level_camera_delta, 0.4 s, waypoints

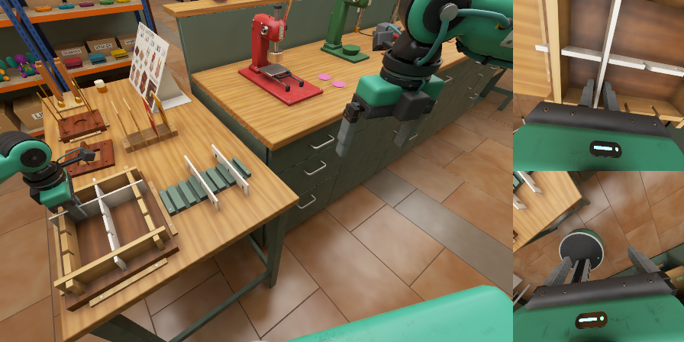R 210 264 326, 0 100 0, 98 0 22, 110. L -469 513 351, 1 100 0, 57 -1 -82, 19. Base. Camera 571, 0 72 70, 100 0 0

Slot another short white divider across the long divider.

R500500500 L500495500500500500500 B500500500
